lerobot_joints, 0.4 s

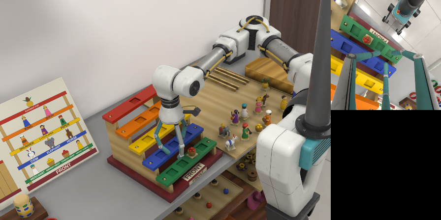R joints 98 27 -95 124 95 -85 -1, 433 22 151, -1 0 -100, -13 99 0, 39, tips 0 -26 199, 23 13 199, -23 13 199. Torso joints 455. Base. Camera -302 689 1028, 62 -54 -57, -70 -71 -9
{"j1.pos": 97.5, "j2.pos": 27.0, "j3.pos": -94.8, "j4.pos": 124.2, "j5.pos": 94.8, "j6.pos": -85.1, "j7.pos": -0.7, "grip.pos": 22, "thumb_x.pos": 0.0, "thumb_y.pos": -25.9, "thumb_z.pos": 199.4, "index_x.pos": 22.6, "index_y.pos": 12.6, "index_z.pos": 199.3, "middle_x.pos": -22.6, "middle_y.pos": 13.0, "middle_z.pos": 199.4, "t1.pos": 454.9, "forward.pos": 0.0, "left.pos": 0.0, "turn_left.pos": 0.0}

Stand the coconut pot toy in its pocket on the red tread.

{"j1.pos": 97.5, "j2.pos": 26.7, "j3.pos": -94.8, "j4.pos": 124.1, "j5.pos": 94.8, "j6.pos": -85.1, "j7.pos": -0.6, "grip.pos": 22, "thumb_x.pos": 0.0, "thumb_y.pos": -25.3, "thumb_z.pos": 199.3, "index_x.pos": 21.9, "index_y.pos": 12.8, "index_z.pos": 199.2, "middle_x.pos": -22.6, "middle_y.pos": 13.1, "middle_z.pos": 199.3, "t1.pos": 454.9, "forward.pos": -0.5, "left.pos": 0.6, "turn_left.pos": -0.2}
